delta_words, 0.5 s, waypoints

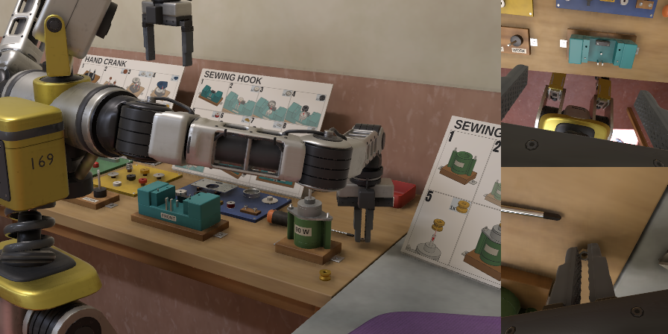R 233 584 1335, 0 100 0, 100 0 -5, 9. L -181 241 1524, 0 100 0, 75 0 -67, 110. Base. Camera 608, 0 31 95, 100 0 0

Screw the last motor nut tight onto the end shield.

R left 17 up 57 near 12 ccw 58 close 9 L right 0 B500500500
